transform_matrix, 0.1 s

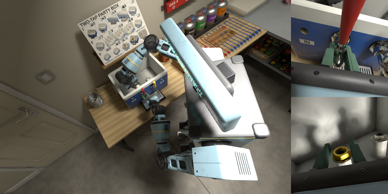R 462 -326 147, -33 -24 -91, -74 -53 41, 42. L 387 -218 163, 56 -74 -37, -80 -59 -2, 23. Base. Camera 207 273 1079, 17 -46 -87, -99 -5 -16
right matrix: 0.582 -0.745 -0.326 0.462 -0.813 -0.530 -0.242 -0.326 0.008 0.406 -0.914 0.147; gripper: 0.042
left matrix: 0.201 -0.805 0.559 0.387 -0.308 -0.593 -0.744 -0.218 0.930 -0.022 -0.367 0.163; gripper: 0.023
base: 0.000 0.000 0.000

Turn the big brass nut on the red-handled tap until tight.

right matrix: 0.582 -0.809 -0.087 0.465 -0.814 -0.577 -0.071 -0.326 0.008 0.112 -0.994 0.145
left matrix: 0.200 -0.804 0.560 0.388 -0.307 -0.594 -0.744 -0.219 0.931 -0.023 -0.365 0.163; gripper: 0.000
